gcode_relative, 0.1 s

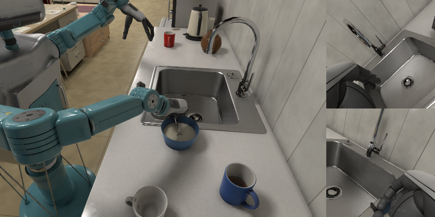R 663 -19 61, 1 42 -91, 95 28 14, 0, tips 18 36 106, 19 54 108, 6 38 69. L 473 277 249, 0 0 -100, -100 0 0, 96, tips 15 12 123, 21 -106 124, 4 -106 125. Camera 651 -619 560, -5 79 -61, 100 8 3

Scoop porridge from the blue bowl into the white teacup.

T1 G91 G1 X0.2 Y-1.2 Z-1.0 A-0.5 B-0.2 C0.0 S0.0
